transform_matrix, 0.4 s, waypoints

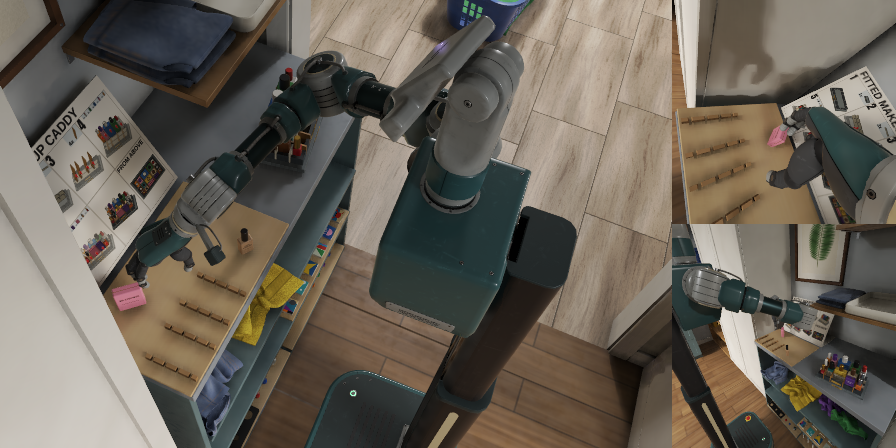R 503 75 148, 2 -2 -100, 75 66 0, 67, tips 15 6 124, 24 88 125, 7 88 126, -10 40 66, -22 39 60. Base. Camera 42 571 1321, 15 -52 -84, -93 -36 6
matrix: -0.664 0.748 0.016 0.503 0.748 0.664 -0.019 0.075 -0.024 -0.001 -1.000 0.148; gripper: 0.067; thumb: 0.015 0.006 0.124; index: 0.024 0.088 0.125; middle: 0.007 0.088 0.126; ring: -0.010 0.040 0.066; little: -0.022 0.039 0.060
base: 0.000 0.000 0.000

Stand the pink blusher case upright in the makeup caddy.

matrix: -0.661 0.742 0.113 0.566 0.730 0.670 -0.132 0.102 -0.174 -0.005 -0.985 0.134; gripper: 0.068; little: -0.021 0.039 0.060
base: 0.000 0.000 0.001
